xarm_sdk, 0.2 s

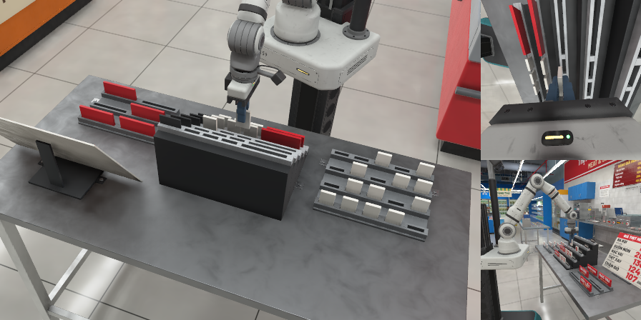R 538 169 165, 0 0 -100, 94 34 0, 7. Base. Camera 1303 768 957, -56 -44 -70, -64 77 3
arm.set_servo_cartesian([537.9, 169.2, 164.8, 179.8, -0.1, 109.8])
arm.set_gripper_position(56)
base.move(0.0, 0.0, 0.0)

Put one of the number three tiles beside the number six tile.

arm.set_servo_cartesian([556.1, 141.4, 156.6, 179.6, 0.1, 109.8])
arm.set_gripper_position(2)
